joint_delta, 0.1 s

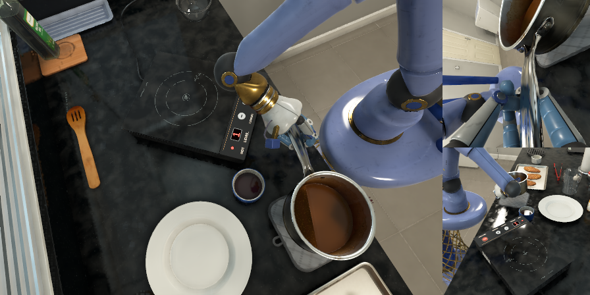R joints 43 25 26 109 24 96 40, 335 18 1070, -49 70 -52, 19 -50 -85, 28, tips 0 28 101, -13 -3 125, 14 -21 111. Torso joints 534. Camera 589 126 1596, -10 -35 -93, -91 42 -6

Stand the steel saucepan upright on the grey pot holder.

R514522491451508525491485t500476528i529525402m461521415
